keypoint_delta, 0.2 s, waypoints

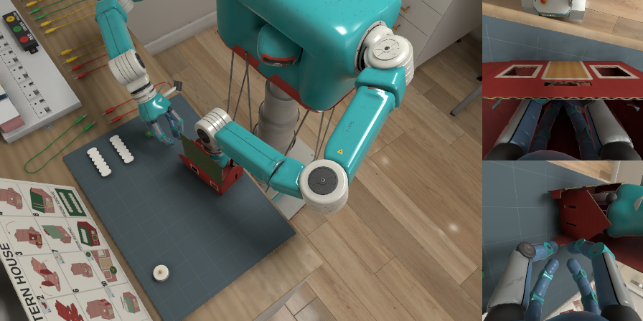R -147 924 556, 46 77 -45, -16 -42 -89, 21, tips 0 -18 124, 17 0 123, 0 17 123, -17 0 123. L -36 995 496, -2 100 -2, 100 2 6, 0, tips 0 4 122, 6 0 122, 0 -5 122, -6 0 122. Base. Camera 1017, 3 88 47, 100 -4 0

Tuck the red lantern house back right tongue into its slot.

R494505492490504497508489494t500500500i501500500m500500500r500500500 L500511499502500500502500500t500472477i462500463m500537462r538500462 B500500500
